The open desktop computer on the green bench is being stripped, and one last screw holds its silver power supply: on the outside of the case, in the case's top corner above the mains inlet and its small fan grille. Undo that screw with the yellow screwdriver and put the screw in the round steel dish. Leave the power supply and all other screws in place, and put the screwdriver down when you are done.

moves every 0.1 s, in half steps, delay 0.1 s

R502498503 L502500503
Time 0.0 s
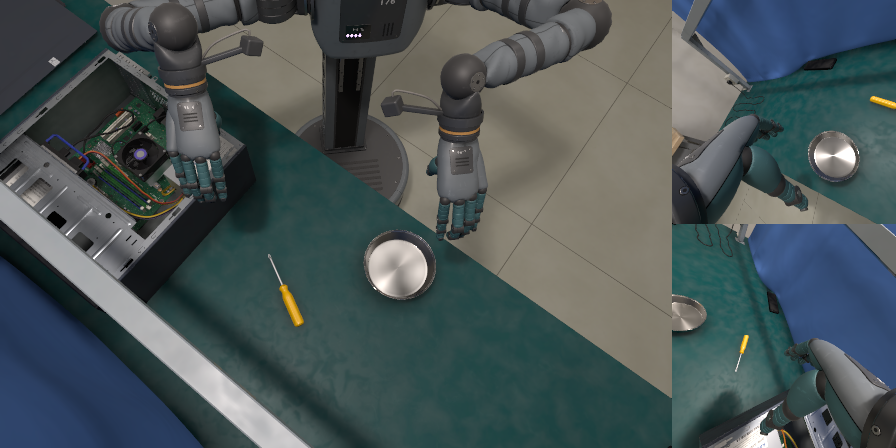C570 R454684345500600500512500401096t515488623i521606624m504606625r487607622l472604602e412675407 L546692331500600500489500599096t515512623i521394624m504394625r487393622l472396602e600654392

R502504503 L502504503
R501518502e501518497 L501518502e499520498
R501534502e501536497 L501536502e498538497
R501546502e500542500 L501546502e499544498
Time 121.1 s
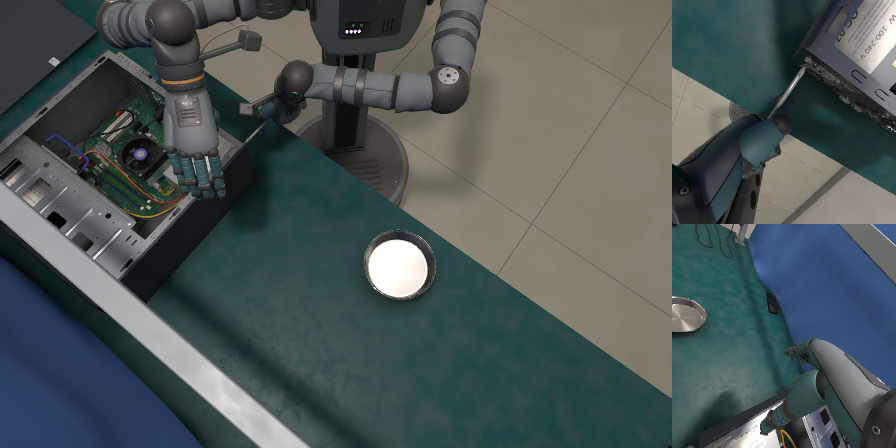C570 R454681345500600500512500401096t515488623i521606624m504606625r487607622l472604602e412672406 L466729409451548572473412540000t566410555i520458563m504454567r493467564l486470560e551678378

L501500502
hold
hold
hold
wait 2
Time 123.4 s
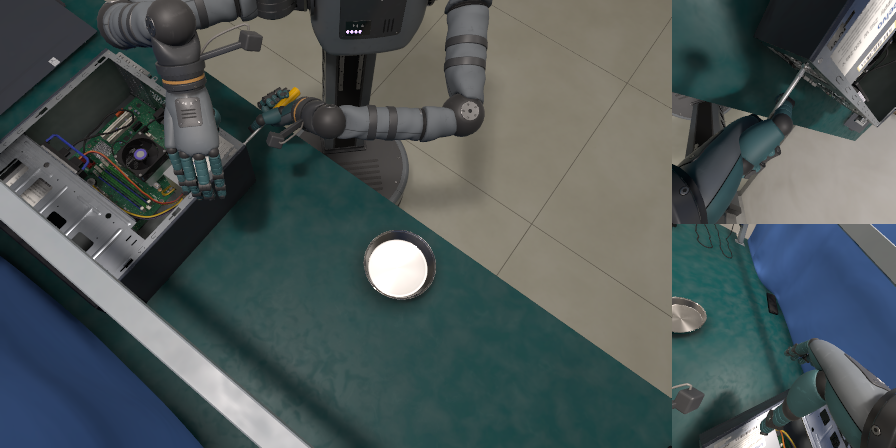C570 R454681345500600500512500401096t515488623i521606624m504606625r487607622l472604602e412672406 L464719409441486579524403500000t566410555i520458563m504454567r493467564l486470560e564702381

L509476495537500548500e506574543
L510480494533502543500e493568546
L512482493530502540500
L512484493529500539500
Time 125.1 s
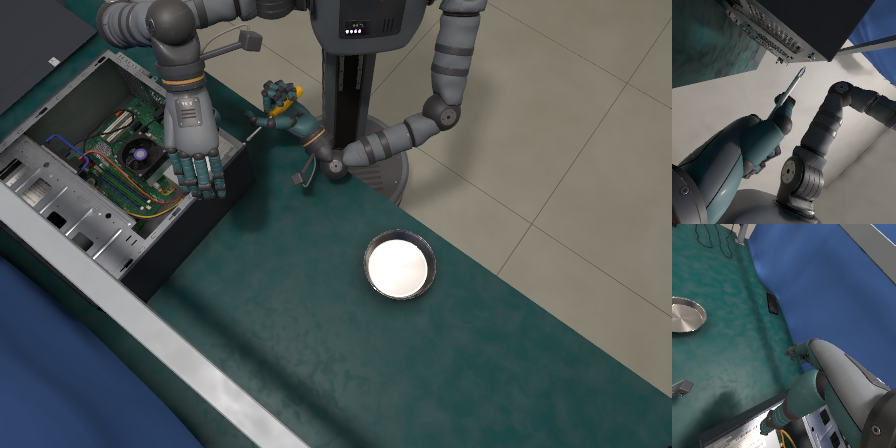C570 R454681345500600500512500401096t515488623i521606624m504606625r487607622l472604602e412672406 L473707405485412545582464456000t566410555i520458563m504454567r493467564l486470560e562728400

L502500503498500497500
L494506509483502480500
L486510516467502457500
L483518518453502440500
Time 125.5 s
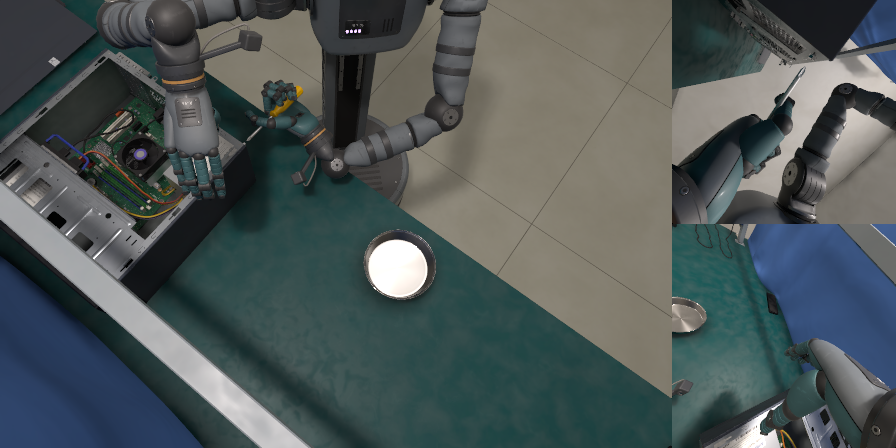C570 R454681345500600500512500401096t515488623i521606624m504606625r487607622l472604602e412672406 L472707406480416550579456457000t566411555i520458563m504454567r493467564l486470560e563726398

L481526519444500429500
L482532516438500423500e503364425
L486536511437500421500e475368445
L493538507437500421500e450382465
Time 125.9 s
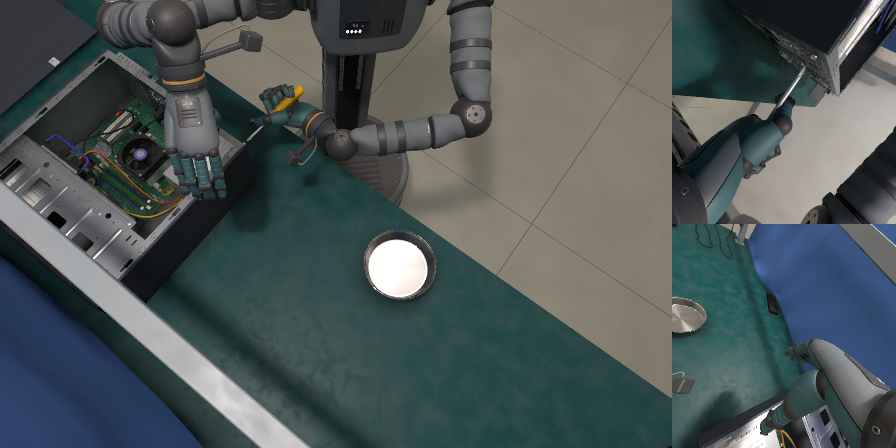C570 R454681345500600500512500401096t515488623i521606624m504606625r487607622l472604602e412672406 L467715410447462576543411485000t566411555i520458563m504454567r493467564l486470560e569703382

L497540502438500423500e431404484
L502534496447498434500e423432498
L506526494457496446500e431462507
L506516494471498464500e447484509
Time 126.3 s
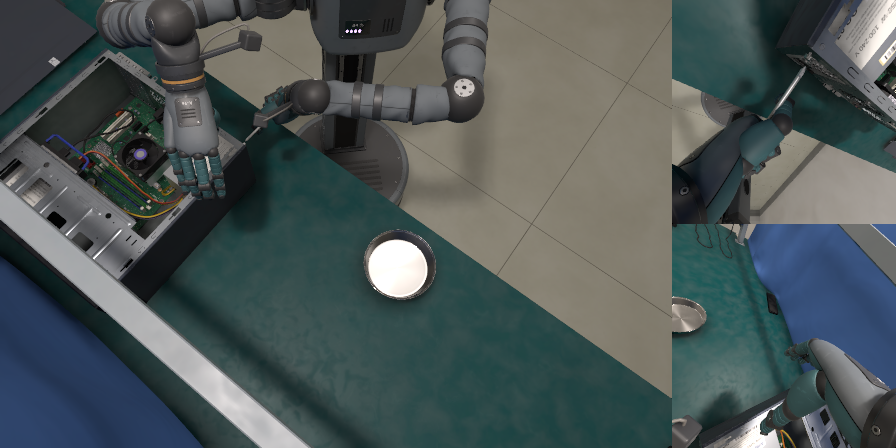C570 R454681345500600500512500401096t515488623i521606624m504606625r487607622l472604602e412672406 L465726411445530578488405528000t566410555i520458563m504454567r493467564l486470560e556682377

L503508498483498480500e465494508
L503504501492500491500e482500504
L501500502498500497500
Le498510501
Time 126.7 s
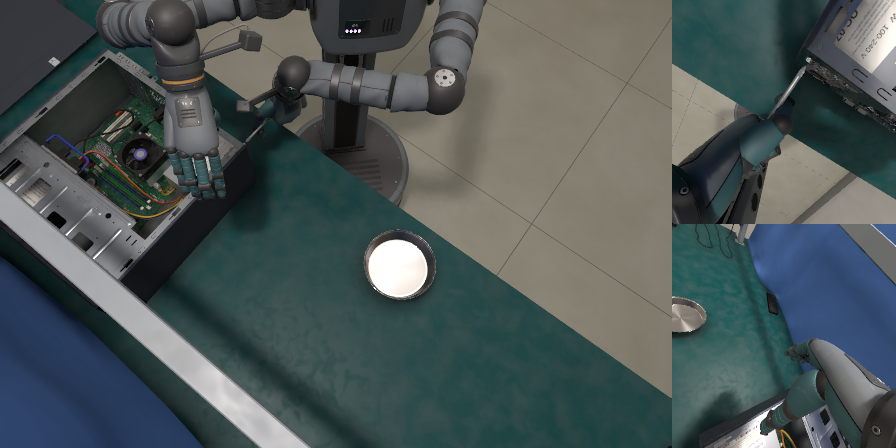C570 R454681345500600500512500401096t515488623i521606624m504606625r487607622l472604602e412672406 L466730409452551571471414542000t566411555i520458563m504454567r493467564l486470560e549680379

hold
hold
hold
L501500502
hold
